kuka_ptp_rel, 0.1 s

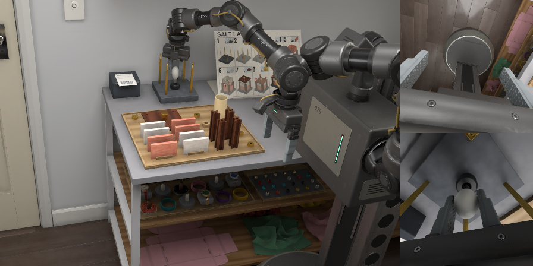R joints -35 125 -19 57 -50 53 -155, 365 -798 105, -1 0 -100, -85 52 0, 33. L joints 162 15 -122 117 -45 56 -165, 370 112 307, 0 0 -100, 0 -100 0, 110. Torso joints 569. Base. Camera 967 1039 982, -32 -79 -52, -94 33 8

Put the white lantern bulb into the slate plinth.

R: PTP_REL {A1 -0.38, A2 -0.27, A3 0.34, A4 0.12, A5 0.30, A6 -0.38, A7 0.29}
R: GRIP(26.7)
L: PTP_REL {A1 -0.03, A2 -0.07, A3 -0.01, A4 -0.07, A5 0.00, A6 0.02, A7 -0.01}
